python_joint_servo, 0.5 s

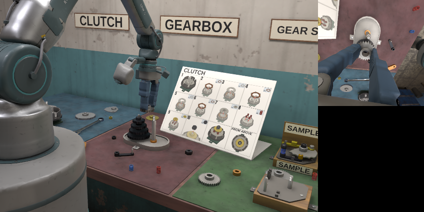R joints -14 39 100 1 46 -85, 554 136 154, -10 -1 -100, -98 -14 10, 28. Torso joints 261. Base. Camera -215 -680 497, 69 66 -29, 70 -71 2
arm.servo_j([-0.248, 0.677, 1.748, 0.020, 0.811, -1.480])
arm.gripper.move(0.028)
torso.move(0.261)
base.move(0.000, 0.000, 0.000)

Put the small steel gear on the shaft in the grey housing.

arm.servo_j([-0.212, 0.673, 1.756, 0.015, 0.806, -1.513])
arm.gripper.move(0.000)
